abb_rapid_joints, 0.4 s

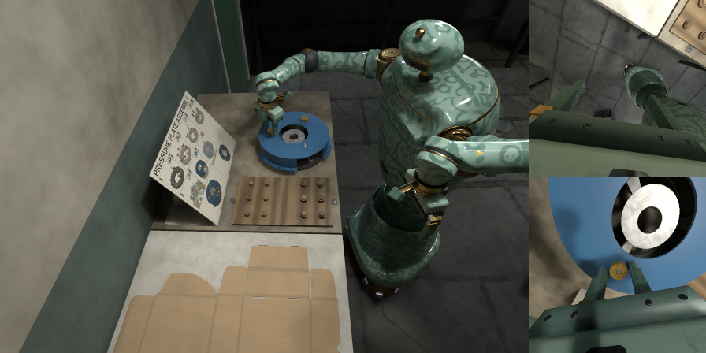R joints 97 33 -75 87 -141 128 153, 568 -183 85, 0 0 -100, -55 84 0, 38. L joints 43 136 -14 134 164 -96 50, 284 378 220, 0 0 -100, 0 -100 0, 110. Torso joints 237. Base. Camera 661 785 925, -3 -66 -75, -99 14 -8
T_ROB_R: MoveAbsJ [97.4,33.1,-74.9,86.7,-140.8,128.0,153.5], vmax, fine, tool0;
T_ROB_R: g_MoveTo 38.3;
T_ROB_L: MoveAbsJ [43.2,136.5,-13.6,133.6,164.1,-96.0,50.0], vmax, fine, tool0;
T_ROB_L: g_MoveTo 110.0;
Set_torso [237.2];
Set_base [0.0,0.0,0.0];

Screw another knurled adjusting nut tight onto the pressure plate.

T_ROB_R: MoveAbsJ [101.1,33.8,-80.6,87.1,-134.1,122.6,121.7], vmax, fine, tool0;
Set_base [0.0,-0.1,0.0];
